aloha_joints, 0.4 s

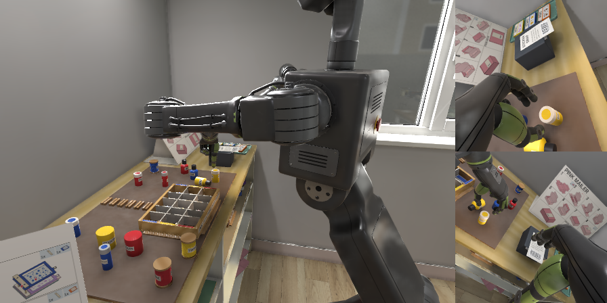R joints 52 83 -40 127 -97 68 -160, 402 -303 1050, -1 0 -100, 92 40 -1, 96, tips 15 -12 123, 21 106 124, 4 106 125, -13 107 122, -28 104 102. L joints 83 12 -100 87 60 -47 41, 498 -100 899, 0 0 -100, -68 74 0, 39, tips 14 -20 124, 24 -74 126, 6 -74 125, -10 -40 66, -22 -39 59. Torso joints 441. Base. Camera -159 684 1301, 56 -76 -33, -80 -60 0
[1.447, 0.202, -1.750, 1.519, 1.044, -0.822, 0.714, 0.41, 0.014, -0.020, 0.124, 0.024, -0.074, 0.126, 0.006, -0.074, 0.125, -0.010, -0.040, 0.066, -0.022, -0.039, 0.059, 0.911, 1.457, -0.690, 2.221, -1.700, 1.189, -2.797, 1.00, 0.015, -0.012, 0.123, 0.021, 0.106, 0.124, 0.004, 0.106, 0.125, -0.013, 0.107, 0.122, -0.028, 0.104, 0.102, 0.441, 0.000, 0.000, 0.000]

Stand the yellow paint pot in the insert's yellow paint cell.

[1.440, 0.177, -1.778, 1.516, 0.998, -0.814, 0.789, 0.41, 0.015, -0.020, 0.124, 0.024, -0.074, 0.126, 0.006, -0.074, 0.125, -0.010, -0.040, 0.066, -0.022, -0.039, 0.059, 0.914, 1.456, -0.688, 2.221, -1.698, 1.193, -2.797, 1.00, 0.015, -0.012, 0.123, 0.021, 0.106, 0.124, 0.004, 0.106, 0.125, -0.013, 0.107, 0.122, -0.028, 0.104, 0.102, 0.440, 0.000, 0.000, 0.000]
